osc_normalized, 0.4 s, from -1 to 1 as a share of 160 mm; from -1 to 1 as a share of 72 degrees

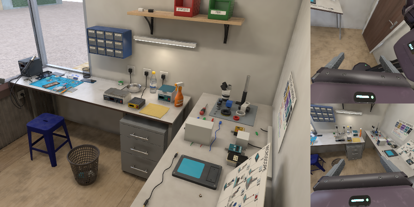R 399 -440 527, 90 -6 -42, 2 -98 19, 110. L 407 27 428, -30 -76 -57, -94 15 29, 110. Base. Camera 91 -1479 904, 70 54 -46, 62 -78 3

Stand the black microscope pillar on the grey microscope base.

[-0.001, 0.000, 0.001, 0.000, 0.000, 0.000, -1.00, -0.001, 0.000, 0.000, 0.000, 0.000, 0.000, -1.00, 0.311, -0.080, -0.042]
